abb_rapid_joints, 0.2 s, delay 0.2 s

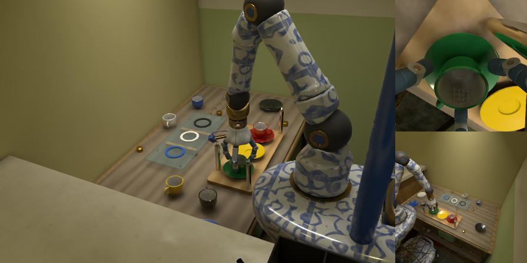R joints 12 29 -14 135 23 18 33, 351 -131 85, 0 0 -100, 20 -98 0, 71, tips 0 -44 146, 38 21 146, -37 21 146. Torso joints 575. Base. Camera -23 793 839, 42 -74 -53, -89 -45 -7
MoveAbsJ [11.5,28.7,-14.0,135.4,22.9,17.8,32.8], vmax, fine, tool0;
g_MoveTo 70.8;
Set_thumb [0.0,-43.7,146.2];
Set_index [37.8,21.5,146.2];
Set_middle [-37.4,21.3,146.3];
Set_torso [575.4];
Set_base [0.0,0.0,0.0];

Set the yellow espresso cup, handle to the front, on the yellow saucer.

MoveAbsJ [9.1,25.7,-16.8,135.6,21.1,20.7,34.6], vmax, fine, tool0;
g_MoveTo 74.4;
Set_thumb [0.0,-46.1,146.2];
Set_index [40.0,23.0,146.1];
Set_middle [-40.0,23.4,146.3];
Set_base [0.1,0.2,0.0];
